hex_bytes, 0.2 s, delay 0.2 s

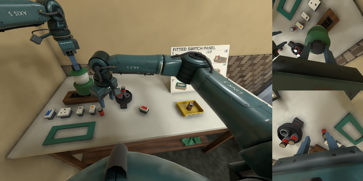R -142 343 310, -11 99 6, -52 -1 -85, 50. L -300 215 431, 0 100 0, -58 0 81, 41. Base. Head -9 41. Camera 1250, 0 66 75, 100 0 0

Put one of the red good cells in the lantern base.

7A184A80A8087FA7C78C1800800800800800800B46800800800800800
